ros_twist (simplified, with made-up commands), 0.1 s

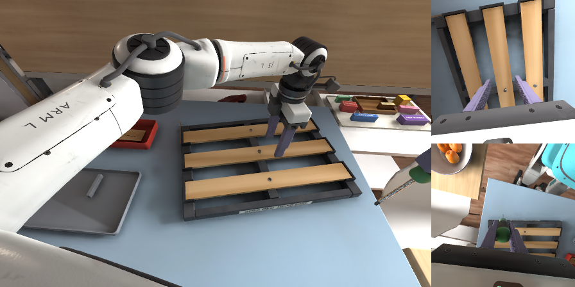R 380 -241 288, 0 0 -100, -28 96 0, 29. L 557 -46 74, 0 0 -100, -92 -40 0, 68. Base. Head 16 48. Camera 145 21 497, 64 18 -75, 27 -96 0

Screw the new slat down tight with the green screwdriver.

right_twist: {linear: {x: 0.041, y: 0.073, z: -0.010}, angular: {x: 0.00, y: 0.00, z: 0.09}}
right_gripper: {position: 0.000}
left_twist: {linear: {x: -0.010, y: 0.035, z: 0.004}, angular: {x: -0.17, y: -0.05, z: 0.43}}
left_gripper: {position: 0.063}
cmd_vel: {linear: {x: 0.000, y: 0.000}, angular: {z: 0.00}}
head: {pan: 0.00, tilt: 0.00}
